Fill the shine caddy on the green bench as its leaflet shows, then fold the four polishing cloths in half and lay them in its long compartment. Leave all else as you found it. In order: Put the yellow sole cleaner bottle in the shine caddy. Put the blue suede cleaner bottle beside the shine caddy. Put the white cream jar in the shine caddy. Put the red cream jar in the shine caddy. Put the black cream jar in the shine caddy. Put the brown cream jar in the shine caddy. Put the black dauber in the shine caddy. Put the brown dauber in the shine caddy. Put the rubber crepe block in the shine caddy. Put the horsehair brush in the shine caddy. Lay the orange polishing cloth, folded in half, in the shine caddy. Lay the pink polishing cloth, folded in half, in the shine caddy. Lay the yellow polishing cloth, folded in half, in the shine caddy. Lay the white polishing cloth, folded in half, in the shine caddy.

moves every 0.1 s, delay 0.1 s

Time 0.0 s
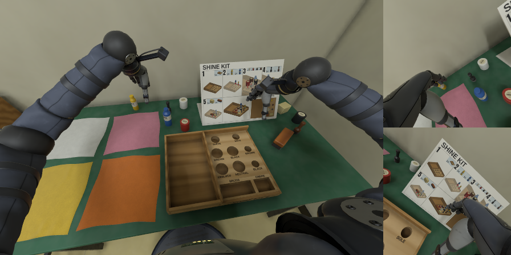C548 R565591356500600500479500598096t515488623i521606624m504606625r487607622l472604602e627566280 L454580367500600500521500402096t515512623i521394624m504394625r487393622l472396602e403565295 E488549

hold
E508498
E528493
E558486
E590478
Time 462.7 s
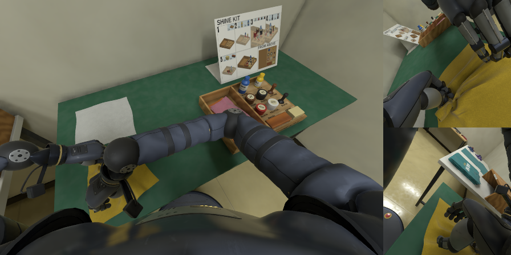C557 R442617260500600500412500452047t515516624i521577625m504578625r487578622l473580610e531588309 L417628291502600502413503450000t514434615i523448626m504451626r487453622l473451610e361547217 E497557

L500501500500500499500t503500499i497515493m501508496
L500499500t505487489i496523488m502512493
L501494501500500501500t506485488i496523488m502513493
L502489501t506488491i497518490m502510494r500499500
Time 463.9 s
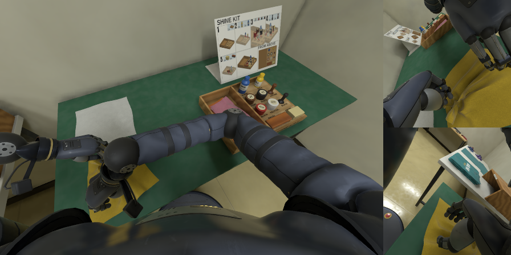C557 R442617260500600500412500452047t515516624i521577625m504578625r487578622l473580610e531588309 L417620291500600501413501450000t516433610i522452620m505457616r487436622l472435609e362546214 E497557

L493496498t497544513i503478502m498477505r500492500l500491500
L494497498t499527503i500485500m501485501r500491500l500489500
Li499489500
Lt501507499i498494501
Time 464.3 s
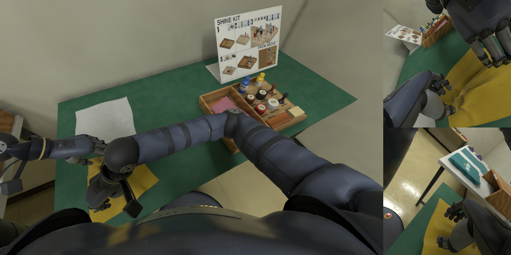C557 R442617260500600500412500452047t515516624i521577625m504578625r487578622l473580610e531588309 L414618291500600500413500450039t512480626i525426624m503426625r487426622l472424610e363546212 E497557

Lt501502499i498499501
Lt501500500i498500501
L501504500t501504500i499496501m500495501r500495500l500495500
L504512499t501505500
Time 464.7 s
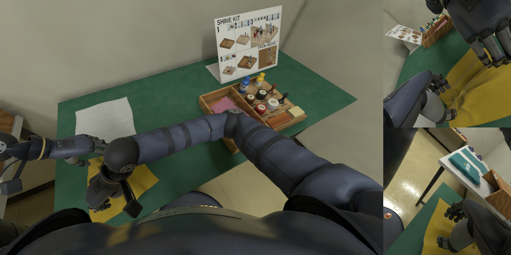C557 R442617260500600500412500452047t515516624i521577625m504578625r487578622l473580610e531588309 L414618291500600500413500450046t513484625i522422625m503423625r487423622l473421610e363546212 E497557

L505516498t502504499i499497500m501496500
L504516498i499499500
L503513498r500499500
L502511499
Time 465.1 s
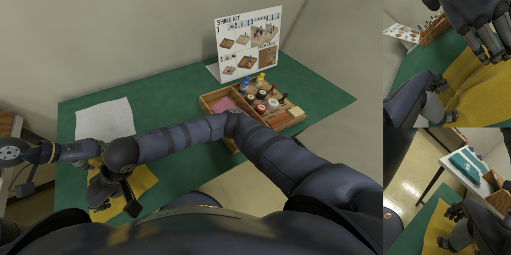C557 R442617260500600500412500452047t515516624i521577625m504578625r487578622l473580610e531588309 L416625290500600500413500450055t515488624i521418625m504418625r487418622l472416610e362546215 E497557

L501509500
L500506500
L500504500
hold
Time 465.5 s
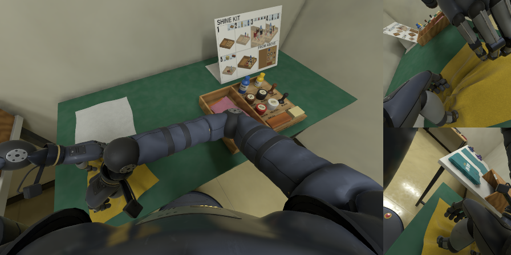C557 R442617260500600500412500452047t515516624i521577625m504578625r487578622l473580610e531588309 L416628290500600500413500450055t515489624i521419625m504418625r487418622l472416610e361547216 E497557

hold
Lt500499500
hold
L501501500t500505500i500494500m499494500r500495500l501497500
L503501501t500506500i500493500m499493500
L505501503t500509500i500489500m499490501r500493500l500496500
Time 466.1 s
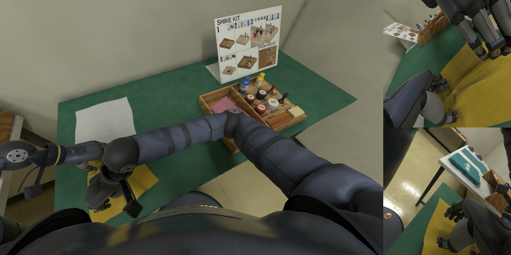C557 R442617260500600500412500452047t515516624i521577625m504578625r487578622l473580610e531588309 L416628290500600500413501450058t515490624i521417625m504416625r487415622l473414610e361547217 E497557

L505501503t500510500i500488500m500489501r500494500l500495499
L506501503t500509500i500489500m500490501r500495500l499494498
L506501503t500508500i500492500m500483500r500493500l500492497
L506501503i500497500m500483500r500493500l500493497
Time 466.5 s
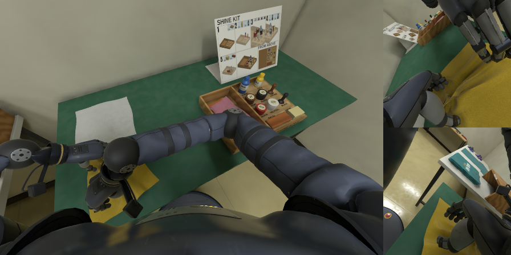C557 R442617260500600500412500452047t515516624i521577625m504578625r487578622l473580610e531588309 L418628291501600500413501450077t515500624i521405625m504411625r487409622l473409609e361547219 E497557

L506501504t500506500i500496500m500479498r500491500l500492497
L506501504t500505500i500496500m500482498r500492500l499493497
L506501503t500506499i500494499m500484497r500492500l499493496
L504500502t500505499m500499501
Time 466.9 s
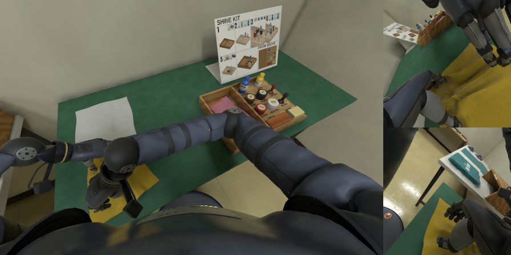C557 R442617260500600500412500452047t515516624i521577625m504578625r487578622l473580610e531588309 L420628293501600500413501450096t515509624i521398625m504390624r487398622l472400605e361548221 E497557

Lt500504499i500497499m500507502
Lt500501500m500509502
hold
Lm500504500
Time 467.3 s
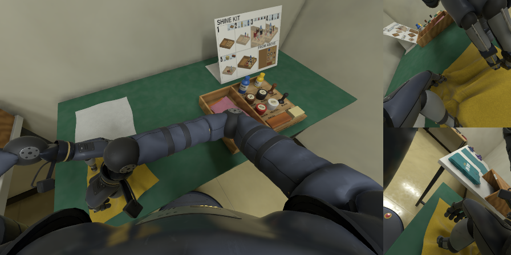C557 R442617260500600500412500452047t515516624i521577625m504578625r487578622l473580610e531588309 L421628293500600500413500450096t515513623i521394624m504391625r487393622l472399604e360548222 E497557

Lm500504500
L501497500500500501500t500493501i500505501m500507500r500505500l500502501
L505489500499500503500t500495501
L508485499498500504500t500495501i500505501m500505501
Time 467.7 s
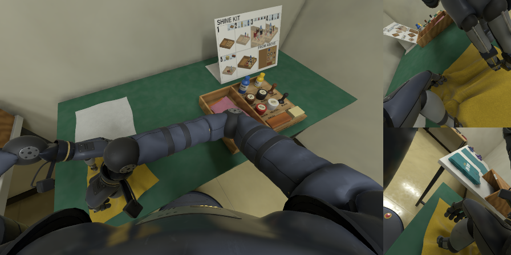C557 R442617260500600500412500452047t515516624i521577625m504578625r487578622l473580610e531588309 L422626293499600500413499450094t515508624i521398625m504398625r487397622l473402605e360548222 E497557

L511487498497500504500t500484503i500509502m500505501r500507500l500502501
L515492498497499504500t500499500i500502500m500502500r500502500l499498499
L519496498497496505500
L521499497497494505500
